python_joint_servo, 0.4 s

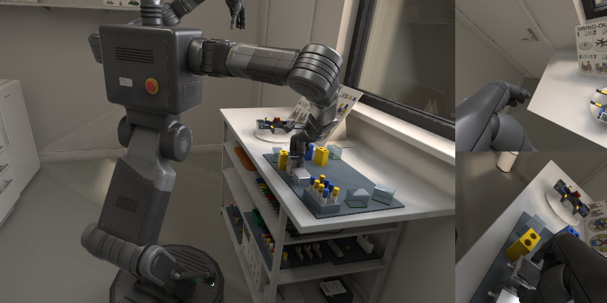R joints 82 116 -119 115 119 -31 -68, 203 -460 897, 0 0 -100, 78 62 0, 18, tips 15 24 124, 15 69 125, 6 43 72, -9 40 64, -21 40 58. L joints 106 -3 -57 68 56 -110 59, 499 -70 1339, 0 0 -100, -100 0 0, 96, tips 15 12 123, 21 -106 124, 4 -106 125, -13 -107 122, -28 -104 102. Torso joints 379. Base. Camera -803 -639 1367, 83 38 -41, 43 -90 4
right.servo_j([1.429, 2.023, -2.081, 2.007, 2.080, -0.545, -1.195])
right.gripper.move(0.018)
right.move_thumb(0.015, 0.024, 0.124)
right.move_index(0.015, 0.069, 0.125)
right.move_middle(0.006, 0.043, 0.072)
right.move_ring(-0.009, 0.040, 0.064)
right.move_little(-0.021, 0.040, 0.058)
left.servo_j([1.852, -0.058, -1.003, 1.189, 0.975, -1.923, 1.031])
left.gripper.move(0.096)
left.move_thumb(0.015, 0.012, 0.123)
left.move_index(0.021, -0.106, 0.124)
left.move_middle(0.004, -0.106, 0.125)
left.move_ring(-0.013, -0.107, 0.122)
left.move_little(-0.028, -0.104, 0.102)
torso.move(0.379)
base.move(0.000, 0.000, 0.000)

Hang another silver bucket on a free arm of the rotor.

right.servo_j([1.360, 2.112, -1.815, 2.108, 2.046, -0.701, -1.035])
right.gripper.move(0.003)
right.move_thumb(0.016, 0.038, 0.121)
right.move_index(0.017, 0.056, 0.122)
right.move_middle(0.006, 0.043, 0.067)
right.move_ring(-0.010, 0.040, 0.060)
right.move_little(-0.021, 0.040, 0.054)
